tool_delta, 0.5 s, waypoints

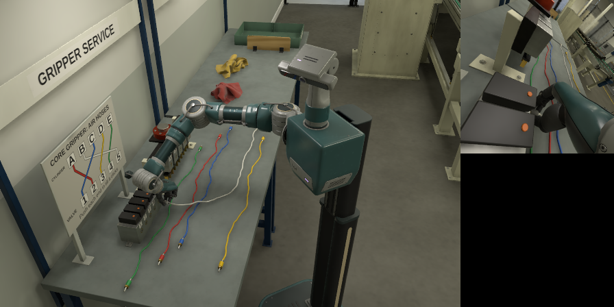R -308 1115 1239, -2 100 2, 49 -1 87, 9, tips 14 35 125, 24 57 126, 7 60 126, -10 43 56, -22 42 51. Base. Camera 1164, -2 58 81, 100 4 0

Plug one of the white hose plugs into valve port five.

R504498500500501500491t503521492i498489496m499489495r500500500l500500500 B500500500
